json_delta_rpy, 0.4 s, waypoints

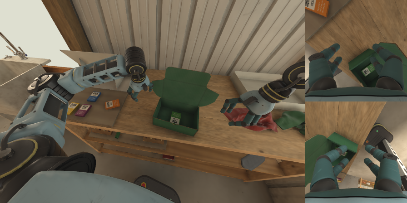R 464 -181 1044, -2 26 -97, -84 -53 -13, 40, tips 18 -28 131, 19 28 131, -19 28 131, -19 -28 131. L 468 232 1032, 32 15 -93, 85 -49 21, 74, tips 19 45 131, 19 -45 131, -19 -45 131, -19 44 131. Base. Head 22 48. Camera 127 29 1397, 62 25 -74, 38 -93 0

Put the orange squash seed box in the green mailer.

{"right": {"position": {"x": 0.0, "y": 0.4, "z": 0.1}, "rotation": {"roll": -0.1, "pitch": 0.0, "yaw": 0.0}, "thumb": {"thumb_x": 0.0, "thumb_y": -0.1, "thumb_z": 0.0}, "index": {"index_x": 0.0, "index_y": 0.4, "index_z": -0.1}, "middle": {"middle_x": 0.0, "middle_y": 0.4, "middle_z": -0.1}, "ring": {"ring_x": 0.0, "ring_y": -0.1, "ring_z": -0.1}}, "left": {"position": {"x": -18.1, "y": 126.9, "z": -23.1}, "rotation": {"roll": -7.9, "pitch": 9.5, "yaw": 40.4}, "thumb": {"thumb_x": 0.0, "thumb_y": -0.6, "thumb_z": 0.0}, "index": {"index_x": 0.0, "index_y": -0.2, "index_z": -0.2}, "middle": {"middle_x": 0.0, "middle_y": 0.3, "middle_z": 0.0}, "ring": {"ring_x": 0.0, "ring_y": 0.3, "ring_z": 0.0}}, "head": {"pan": -0.1, "tilt": 0.0}}
